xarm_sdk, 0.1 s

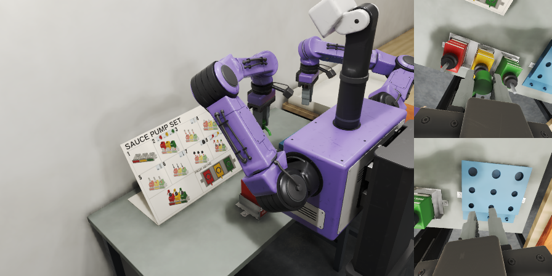R 385 -350 220, 0 0 -100, 26 -97 0, 20. L 361 -38 265, 0 1 -100, 13 -99 -1, 30. Base. Camera -325 817 925, 63 -56 -54, -69 -72 -7
right.set_servo_cartesian([385.1, -350.0, 220.5, -180.0, 0.0, 15.0])
right.set_gripper_position(180)
left.set_servo_cartesian([360.9, -38.3, 265.2, -179.3, -0.2, 7.3])
left.set_gripper_position(273)
base.move(0.0, 0.0, 0.0)

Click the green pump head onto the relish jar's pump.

right.set_servo_cartesian([384.9, -350.1, 220.5, -179.9, -0.1, 15.0])
left.set_servo_cartesian([331.3, -90.5, 258.0, -179.7, 0.0, 20.8])
left.set_gripper_position(181)
base.move(-0.2, 0.0, 0.0)
